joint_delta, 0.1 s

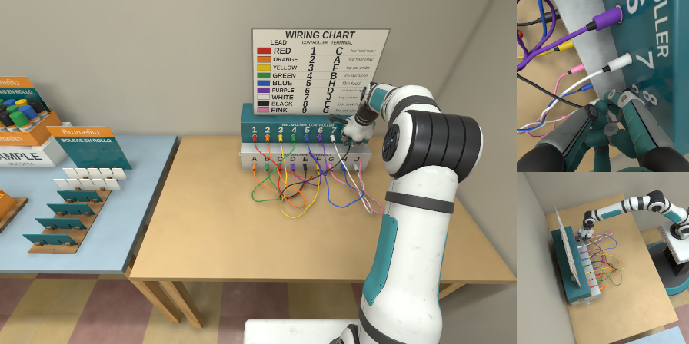R joints 14 37 75 4 52 58, 746 -161 979, 29 -1 -96, 25 -96 9, 19, tips 0 25 105, 13 -2 148, 9 13 149, 5 -10 125, 23 10 79. Torso joints 608. Base. Head 0 45. Camera 24 186 1557, 71 0 -71, 0 -100 0

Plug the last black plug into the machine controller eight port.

R500498506502492498507t500503495i496509496m505491498r508493487l498497513 B500500500
